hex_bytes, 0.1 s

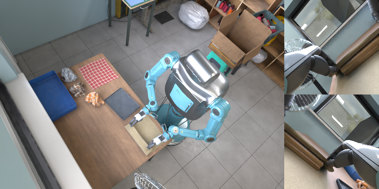R 120 1457 538, -53 74 -41, -59 -67 -45, 0, tips 16 41 126, 21 53 126, 4 47 125. L 250 1456 370, -53 74 -41, 59 67 45, 0, tips 16 -39 125, 21 -51 126, 8 -47 125. Base. Camera 1505, 12 87 48, 99 -13 0

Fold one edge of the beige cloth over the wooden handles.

8017EB7EE800800800FFF8008008008008008008008008008068157ED800800800FE9800800800800800800800800800800800800
